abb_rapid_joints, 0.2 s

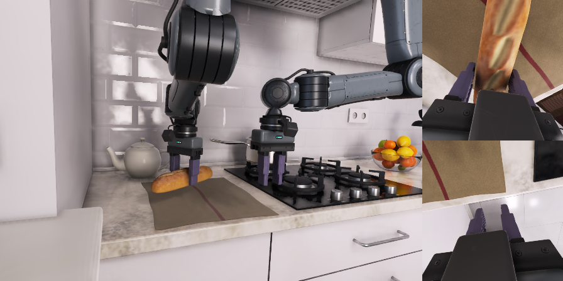R joints -7 18 -73 106 21 -86 62, 134 8 97, 0 0 -100, -17 -99 0, 30. L joints -9 6 -17 93 -18 -82 -29, 341 147 62, 0 1 -100, -91 -42 0, 59. Torso joints 757. Base. Camera -326 451 261, 86 -50 -12, -50 -86 4
T_ROB_R: MoveAbsJ [-7.0,18.3,-72.8,105.9,21.4,-86.1,62.2], vmax, fine, tool0;
T_ROB_R: g_MoveTo 30.2;
T_ROB_L: MoveAbsJ [-9.3,6.0,-17.2,92.8,-18.2,-81.9,-29.4], vmax, fine, tool0;
T_ROB_L: g_MoveTo 59.5;
Set_torso [757.2];
Set_base [0.0,0.0,0.0];

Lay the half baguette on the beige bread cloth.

T_ROB_L: MoveAbsJ [-8.0,6.5,-20.4,92.1,-23.9,-81.7,-35.1], vmax, fine, tool0;
T_ROB_L: g_MoveTo 53.9;
Set_base [-0.2,0.1,0.0];
